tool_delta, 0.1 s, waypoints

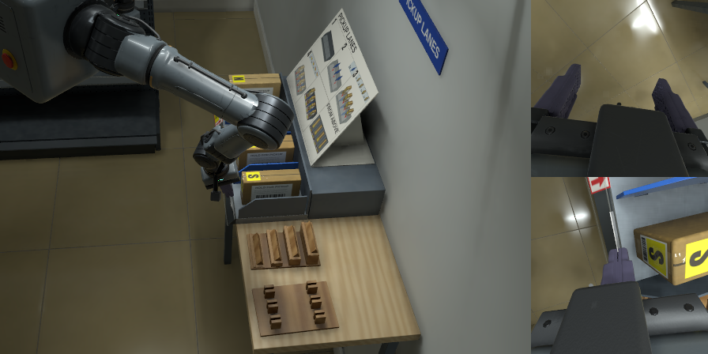R -15 1327 1256, 25 94 24, 95 -29 13, 0. L -381 1243 1850, 0 100 0, 78 0 -62, 94. Base. Camera 1397, 5 71 70, 100 -7 0

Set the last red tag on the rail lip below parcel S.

R501500504 L500500500 B500500500
